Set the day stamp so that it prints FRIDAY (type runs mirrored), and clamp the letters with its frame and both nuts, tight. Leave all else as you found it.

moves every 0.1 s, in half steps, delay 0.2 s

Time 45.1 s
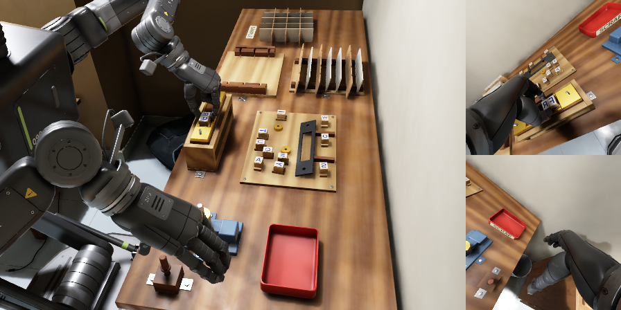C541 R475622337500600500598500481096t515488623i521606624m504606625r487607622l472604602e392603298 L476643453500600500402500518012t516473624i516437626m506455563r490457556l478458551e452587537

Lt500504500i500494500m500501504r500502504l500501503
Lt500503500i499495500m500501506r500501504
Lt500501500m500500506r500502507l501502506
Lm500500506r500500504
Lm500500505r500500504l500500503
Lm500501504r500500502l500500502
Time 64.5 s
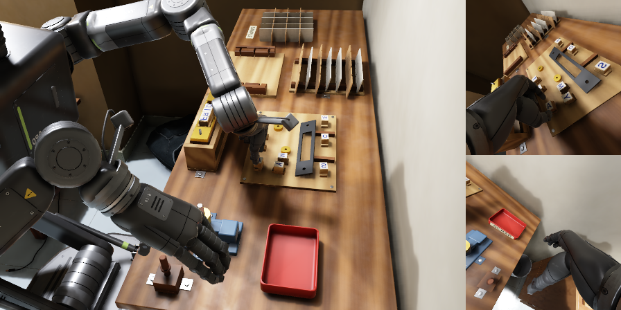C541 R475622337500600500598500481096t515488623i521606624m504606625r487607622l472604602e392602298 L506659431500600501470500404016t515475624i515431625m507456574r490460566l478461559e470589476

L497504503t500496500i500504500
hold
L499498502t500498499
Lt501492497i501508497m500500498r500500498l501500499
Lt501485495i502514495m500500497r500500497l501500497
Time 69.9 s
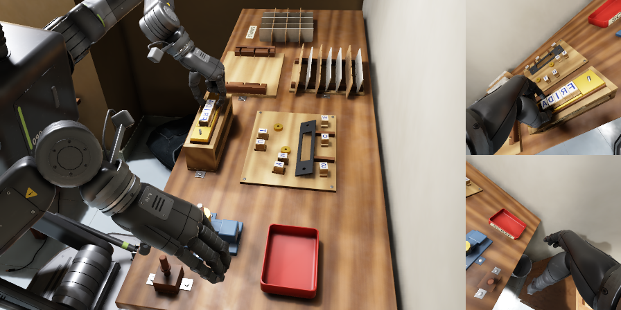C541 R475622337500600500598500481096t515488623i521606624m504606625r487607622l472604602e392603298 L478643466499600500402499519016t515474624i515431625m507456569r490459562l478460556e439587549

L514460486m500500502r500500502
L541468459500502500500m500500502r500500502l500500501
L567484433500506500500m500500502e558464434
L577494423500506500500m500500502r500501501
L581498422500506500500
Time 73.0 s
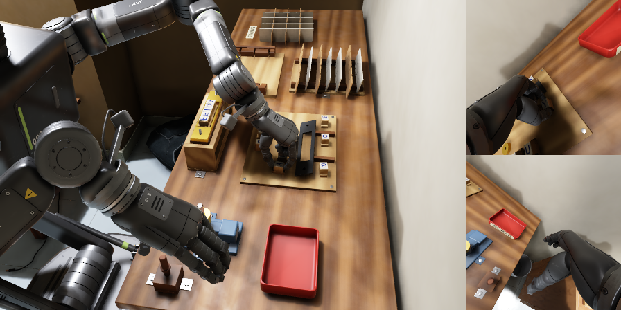C541 R475622337500600500598500481096t515488623i521606624m504606625r487607622l472604602e392603298 L518662426500600500405500531009t515470624i515436626m507457574r490460566l479461559e469592507

Lt502484495i503515495m500500497
L499488502t502483495i503516495m500500497r500500497l501499497
L499470502m500500497r500500497l501499497
L497442503m500500497e493470502
L494420508500498500500i502517494m500500497r500500497l500500498e488458508
L486404517498496499500e481450521
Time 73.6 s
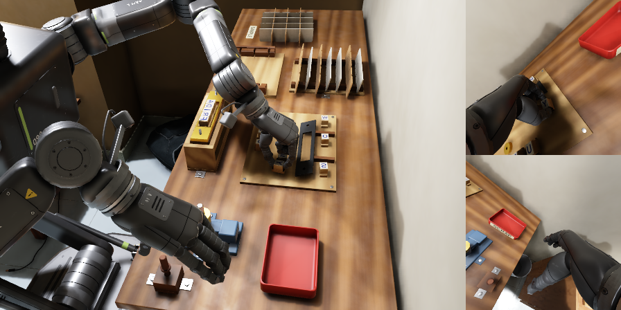C541 R475622337500600500598500481096t515488623i521606624m504606625r487607622l472604602e392603298 L518659426500600500405500532006t515468624i516437625m507457569r490460561l479460555e468590507

L472402531500494500500m500500497r500499497l500500498e477454535
L458414549500494500500e467458550
L444432563500496500500t502484495m500500497l500499498e460466565
L434458575500496500500m500499498r499499499
L430472580499494502500
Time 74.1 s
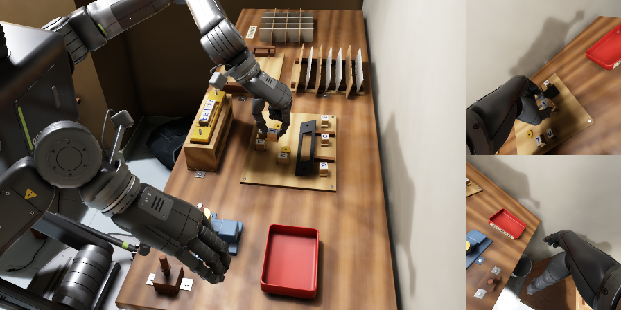C541 R475622337500600500598500481096t515488623i521606624m504606625r487607622l472604602e392603298 L512637434501600500404501528007t515468624i515437625m507457565r490459558l479460552e461579518

L427486585500494503500
L424494585502494501500m500499499r500499499l500499500
L424498585502494501500e439514579
L425500583e432518578
L432502578500496500500
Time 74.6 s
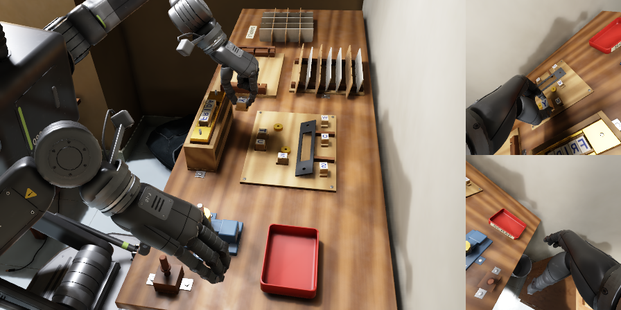C541 R475622337500600500598500481096t515488623i521606624m504606625r487607622l472604602e392603298 L494632454501600500403501523007t516468624i515437625m507455563r490458556l478459551e447580539

L439508569502496501500
L454512550502496501500
L476514527
L491512508
L499508502
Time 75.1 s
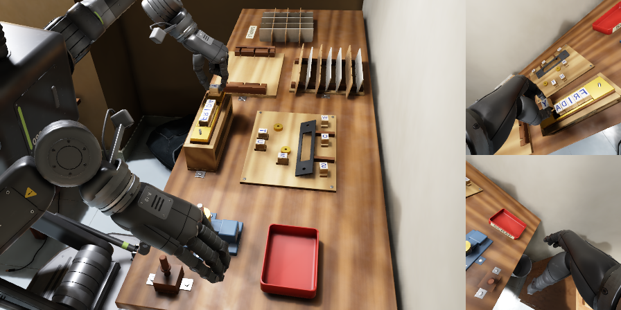C541 R475622338500600500598500481096t515488623i521606624m504606625r487607622l472604602e392603298 L480634470500600500402500520007t516468624i515437625m507455563r490458556l478458551e435586552

hold
hold
hold
L498498499
hold
hold
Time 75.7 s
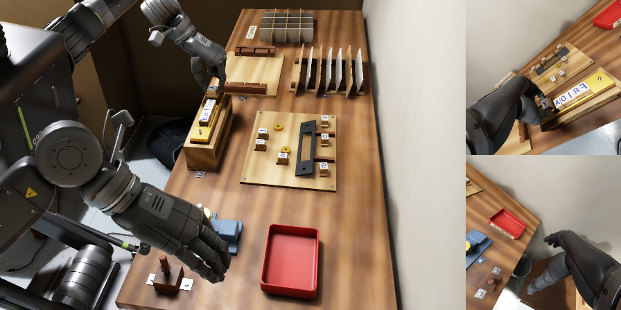C541 R475622338500600500598500481096t515488623i521606624m504606625r487607622l472604602e392603298 L480636471500600500402500520007t516468624i515437625m507455563r490458556l478458551e434588553

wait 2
L496504502500498500500
L494514501
L494524501
L497528500
L497524500
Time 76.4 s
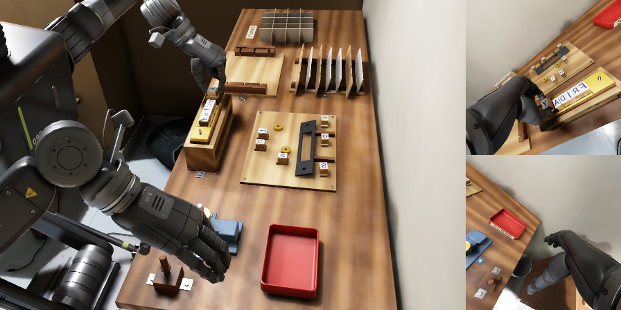C541 R475622337500600500598500481096t515488623i521606624m504606625r487607622l472604602e392603298 L479637471500600500402500519007t516468624i515437625m507455563r490458556l478458551e435588553

L497518500498498499500
L497510500
hold
hold
hold
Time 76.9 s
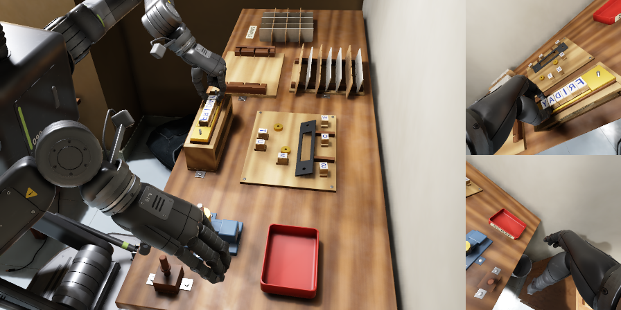C541 R475622337500600500598500481096t515488623i521606624m504606625r487607622l472604602e392603298 L479643471500600500402500518007t516468624i515437625m507455563r490458556l478458551e435590553

L499498502t501492498i501508498
Lt500501500i500501500
Li500499500
Lt500501500i500498500
Lt500501500i500498500
Lt500502500i500497500
Lt500504500i500497500
Li500498500m500501502r500501502l500501501
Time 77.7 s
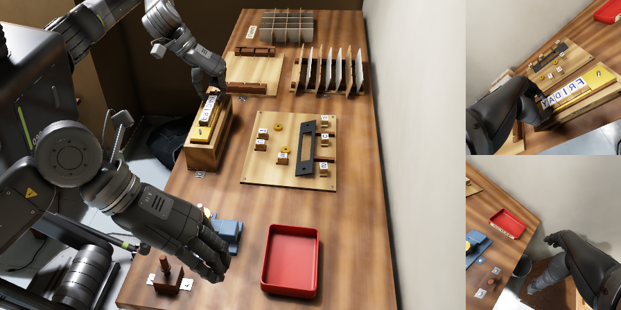C541 R475622337500600500598500481096t515488623i521606624m504606625r487607622l472604602e392603298 L479643471500600500402500518011t515471624i515434625m507455563r490458556l478458551e435590553

Lm500501506r500500504l501502503
Lr500501503l501502506
Lt500501500m499500506r500501506l501502504
Lm500500502l500500502
L497490500m500500502r500501505l500500502
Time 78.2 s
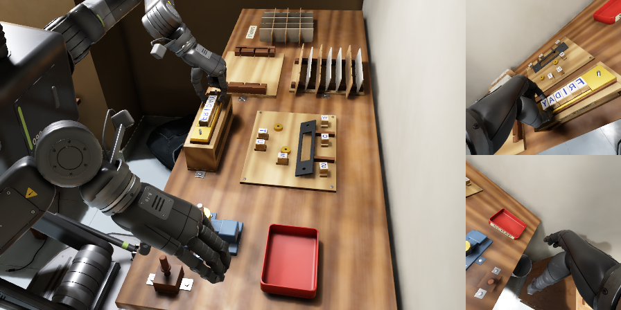C541 R475622337500600500598500481096t515488623i521606624m504606625r487607622l472604602e392603298 L479643471500600500402500518015t515474624i515432625m507456567r490458560l479460554e435590553

L497476500m500500502r500500502l500500502
L499466502r500500502e495482496
L499462502m500500502l500500502
L497470500m500500502
L497484500m500500502
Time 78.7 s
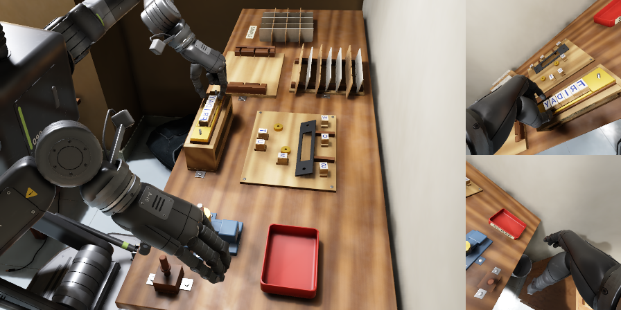C541 R475622338500600500598500481096t515488623i521606624m504606625r487607622l472604602e392602298 L479638471500600500402500518016t515475624i515432626m506456571r490460565l478461558e434588553

hold
Lm500500501l501500500
hold
Li500499500
Lt500504501i500494501m499500505
Lt499515502i500482502m499496521
Lt500528501i503473501m498475543
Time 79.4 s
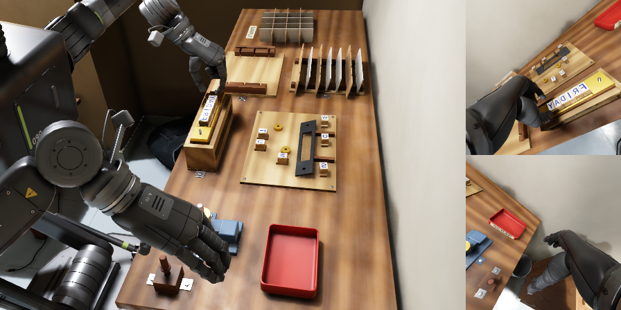C541 R475622337500600500598500481096t515488623i521606624m504606625r487607622l472604602e392602298 L479636471500600500402500518016t515475624i515431626m507456574r490460566l479461559e434587553

Lt500531498i507471498m499451545
Lt501523496i508480496m499443528
Lt500512497m502463508
Lm502480500
hold
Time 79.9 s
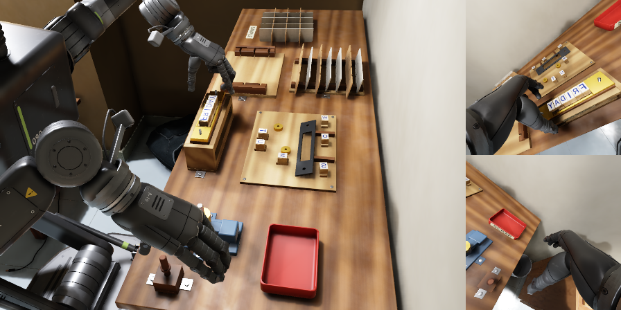C541 R475622337500600500598500481096t515488623i521606624m504606625r487607622l472604602e392602298 L479636471500600500402500518092t515509624i522398625m504405626r490460566l479461559e434587553

Lm501496500
hold
hold
L516498493t500495501i500499500m500501500
L538498482t500488501i500504500m500507500
L566498469t500484501i500510500m500512500
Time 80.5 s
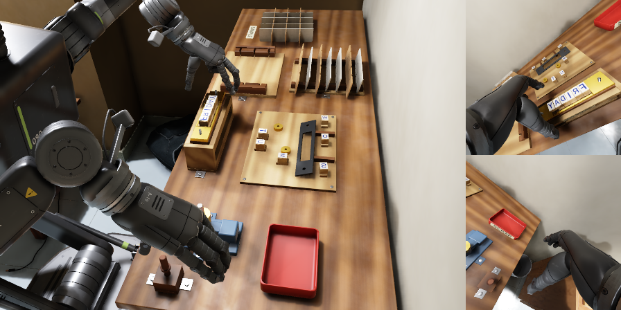C541 R475622338500600500598500481096t515488623i521606624m504606625r487607622l472604602e392602298 L479636471500600500402500518096t515512623i523398625m507394625r490460566l479461559e435587552

L585498461t500486500i501510499m500512500
L600498455t500487500i501510499m500512500e560478438
L603498452500500500500t500488500i500511500m500512500e558478434
L603498452t500493500i500512500m500512500e558484428
L603498452t500495500i500506500m500510500e554492430
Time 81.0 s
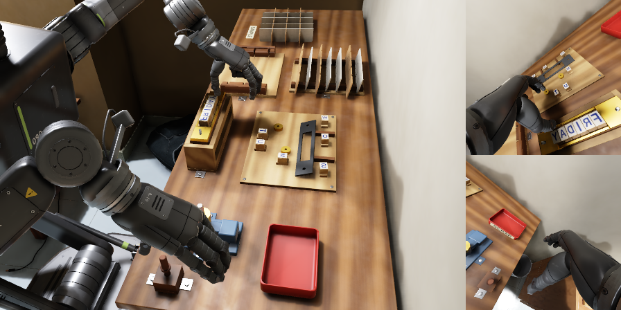C541 R475622337500600500598500481096t515488623i521606624m504606625r487607622l472604602e392602298 L497636463500600500402500518070t515493624i524410625m506408625r490460566l479461559e445583543

L605502453i500504500m500505500e553498425
L603510455500502497500i500501500m500501500
L596530457t500493500i500505500m500502500r500500499l500500499
L585552461t500499500i500501500r499500500l500500501
L559572475t500501500m500501500r500500501
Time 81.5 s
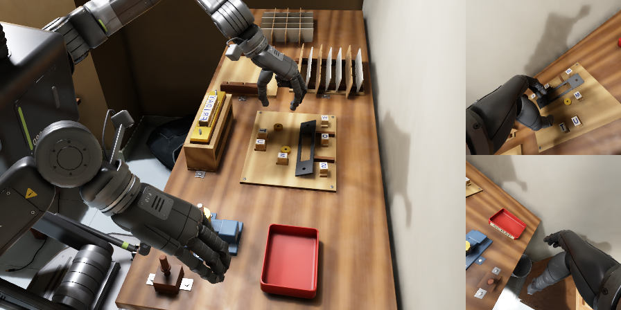C541 R475622337500600500598500481096t515488623i521606624m504606625r487607622l472604602e392603298 L525637449499600500402499519049t515485624i524421625m506420625r490460566l479461559e461583520

L533578488r500500501l500500501e522538469
L513562497e513528484
L503536500e505516494
L499514502e503508497
L497508503
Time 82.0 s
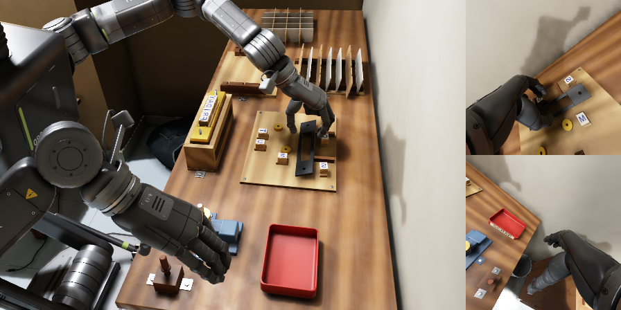C541 R475622337500600500598500481096t515488623i521606624m504606625r487607622l472604602e392602298 L537654444500600500402500519048t515485624i524422625m506422625r490460567l479461560e467591512

L499502502
hold
hold
hold
L496506502
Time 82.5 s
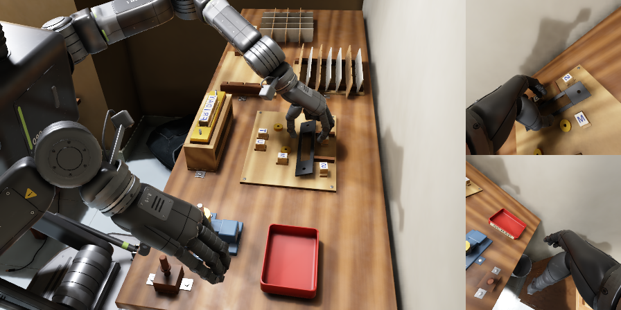C541 R475622337500600500598500481096t515488623i521606624m504606625r487607622l472604602e392602298 L537655444500600500402500519048t515485624i524422625m506422625r490460567l479461560e467591512

L495518503
L496530505
L497530503t500497500i500503500m500503500
L499524502t500495500i500505500m500505500
L499514502m500505500
L499506502t500496500i500505500m500505500
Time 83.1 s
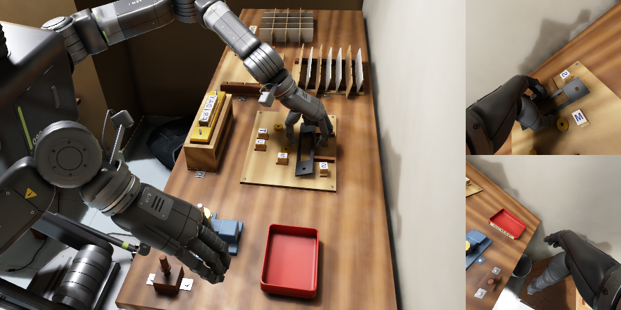C541 R475622337500600500598500481096t515488623i521606624m504606625r487607622l472604602e392602298 L536661444500600500402500519047t515484624i524422625m506422625r490460567l479461560e467594512

Lt500496500i500505500m500505500
Li500505500m500505500
Lt500496500i500505500m500505500
Lt500496500i500505500m500505500
Lt500496500i500505500m500505500
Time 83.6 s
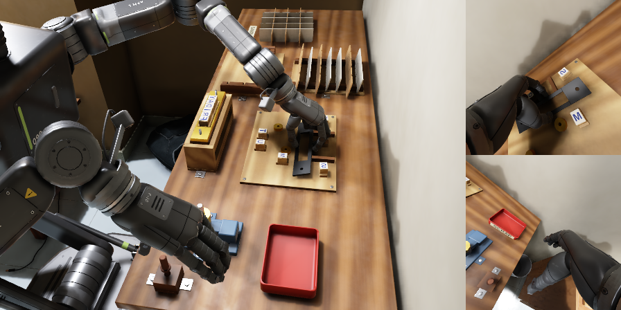C541 R475622337500600500598500481096t515488623i521606624m504606625r487607622l472604602e392602298 L536663444500600500402500519031t515477624i524431625m506431625r490460567l479461560e467595512

Lt500496500i500505500m500505500
L499492502t500496500i500505500m500505500
L499474502t500496500i500505500m500505500
L496450502t500495500i500505500m500505500e495476503
L489424504t500495500i500505500m500505500e491458505
